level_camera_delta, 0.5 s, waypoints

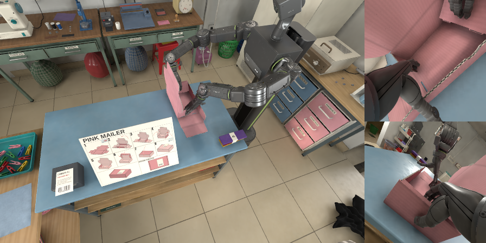R 24 911 871, 11 97 -22, 38 -25 -89, 46, tips 13 11 104, 18 69 105, 3 71 105, -10 67 102, -23 68 92. L 141 928 699, 30 95 9, 91 -32 27, 81, tips 14 32 88, 17 -111 89, 3 -111 91, -11 -111 87, -26 -105 69. Base. Camera 1777, 5 84 54, 100 -6 0

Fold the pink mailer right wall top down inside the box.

R497516505508497501484t500509499i500492499m500493499r500498500l500493500 L499510498500500500500t500495503i500500500m499501501r505501501 B500500500
